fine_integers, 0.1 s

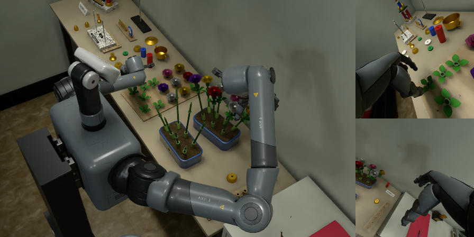R 501 -175 1366, 0 0 -100, 100 0 0, 96, tips 17 -13 122, 29 106 124, 6 107 125, -18 107 121. L 482 617 863, -1 0 -100, -10 -100 0, 33, tips 17 -12 124, 27 -80 125, 6 -44 75, -13 -40 67. Base. Camera -193 -765 2333, 37 54 -76, 83 -56 1
50052,-17522,136581,-22210,-22214,2,9600,1683,-1268,12194,2905,10594,12350,560,10698,12462,-1797,10677,12109,48176,61652,86259,31359,-1541,-181,3312,1709,-1232,12368,2657,-8011,12500,560,-4377,7500,-1310,-4028,6691,0,0,0

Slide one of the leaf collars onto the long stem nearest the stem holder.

49994,-17537,136596,-22208,-22208,-2,9600,1682,-1267,12195,2905,10594,12350,560,10697,12462,-1797,10676,12109,48176,61797,85148,31422,-1394,-115,3331,1719,-1220,12367,2645,-8038,12499,560,-4380,7443,-1314,-3960,6651,0,1,1
